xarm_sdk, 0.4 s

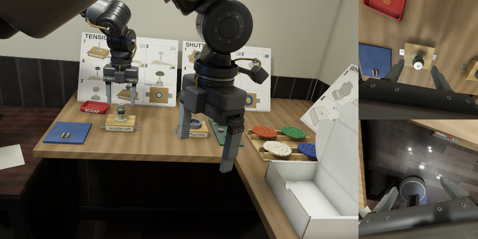R 566 -238 217, 0 0 -100, 0 -100 0, 110. L 639 285 102, 0 0 -100, 85 -53 0, 70. Camera 268 -554 462, 55 73 -41, 82 -56 10
right.set_servo_cartesian([565.8, -238.1, 216.7, -180.0, 0.0, 0.0])
right.set_gripper_position(850)
left.set_servo_cartesian([639.1, 284.7, 101.5, 179.8, 0.0, 58.1])
left.set_gripper_position(539)

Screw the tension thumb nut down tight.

right.set_servo_cartesian([565.5, -238.3, 216.9, -180.0, 0.0, 0.0])
left.set_servo_cartesian([638.7, 285.3, 171.2, 179.9, 0.0, 58.2])
